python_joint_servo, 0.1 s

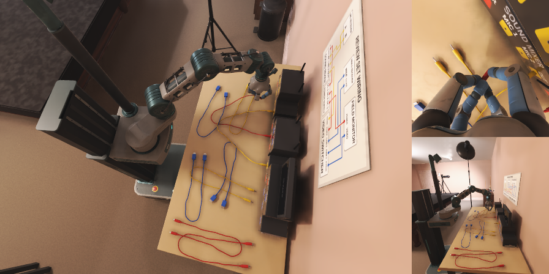R joints -52 28 53 65 0 62 117, 619 332 52, 0 0 -100, -6 -100 0, 1, tips 0 -10 158, 35 0 158, 0 10 157, 8 0 142. Torso joints 574. Base. Camera 506 -336 1064, -13 36 -92, 99 11 -10
arm.servo_j([-0.906, 0.487, 0.919, 1.142, 0.005, 1.085, 2.048])
arm.gripper.move(0.001)
arm.move_thumb(0.000, -0.010, 0.158)
arm.move_index(0.035, 0.000, 0.158)
arm.move_middle(0.000, 0.010, 0.157)
arm.move_ring(0.008, 0.000, 0.142)
torso.move(0.574)
base.move(0.000, 0.000, 0.000)

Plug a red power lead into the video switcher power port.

arm.servo_j([-0.910, 0.498, 0.907, 1.161, 0.005, 1.073, 2.042])
arm.gripper.move(0.000)
arm.move_thumb(0.000, -0.003, 0.155)
arm.move_index(0.033, 0.000, 0.158)
arm.move_middle(0.000, 0.002, 0.153)
arm.move_ring(0.007, 0.000, 0.142)
